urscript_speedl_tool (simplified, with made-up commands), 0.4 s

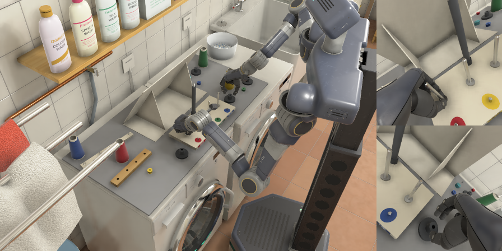R 205 1168 1436, 0 100 0, -90 0 43, 32, tips 15 24 125, 24 70 126, 6 71 126, -10 40 66, -21 39 60. L -1 1180 1174, 10 98 20, 71 7 -71, 0, tips 16 -38 124, 16 -56 125, 6 -45 63, -10 -42 56, -22 -42 51. Base. Camera 1229, 0 70 72, 100 0 0

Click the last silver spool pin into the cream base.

right: speedl(in_tool([-0.004, -0.002, 0.053, 0.00, 0.00, 0.00]), a=5)
right: rq_move(171)
right: set_thumb([0.000, 0.000, 0.000])
right: set_index([0.000, 0.000, 0.000])
right: set_middle([0.000, 0.000, 0.000])
right: set_ring([0.000, 0.000, 0.000])
right: set_little([0.000, 0.000, 0.000])
left: speedl(in_tool([-0.003, 0.001, 0.024, 0.00, 0.00, 0.00]), a=5)
left: rq_move(254)
left: set_thumb([0.000, 0.000, 0.000])
left: set_index([0.000, 0.000, 0.000])
left: set_middle([0.000, 0.000, 0.000])
left: set_ring([0.000, 0.000, 0.000])
left: set_little([0.000, 0.000, 0.000])
set_base([0.000, 0.000, 0.000])
